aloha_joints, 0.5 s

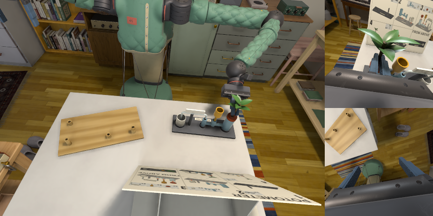R joints 128 55 -100 106 117 -104 53, 654 -312 402, 0 0 -100, 0 -100 0, 110. L joints 81 92 -89 126 25 -36 70, 707 534 138, 93 0 -37, 0 -100 0, 6. Torso joints 447. Camera 1210 258 713, -63 -4 -77, -14 99 6
[1.415, 1.614, -1.546, 2.198, 0.435, -0.630, 1.220, 0.06, 2.239, 0.961, -1.752, 1.859, 2.040, -1.821, 0.921, 1.00, 0.447]

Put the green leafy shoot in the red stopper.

[1.401, 1.609, -1.556, 2.193, 0.403, -0.624, 1.247, 0.03, 2.237, 0.958, -1.752, 1.856, 2.040, -1.821, 0.920, 1.00, 0.447]
